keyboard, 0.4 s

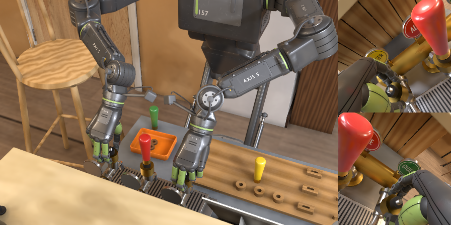R -175 830 803, 0 100 0, -45 0 -89, 29, tips 15 25 124, 24 69 125, 5 70 125, -10 43 56, -22 42 51. L 25 831 713, 0 100 1, 45 -1 89, 29, tips 15 -25 124, 23 -69 125, 5 -69 125, -10 -43 56, -22 -42 50. Base. Camera 985, -1 65 76, 100 2 0

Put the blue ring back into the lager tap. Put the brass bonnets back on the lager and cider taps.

R> s1 e28 x15 L> e28 x15
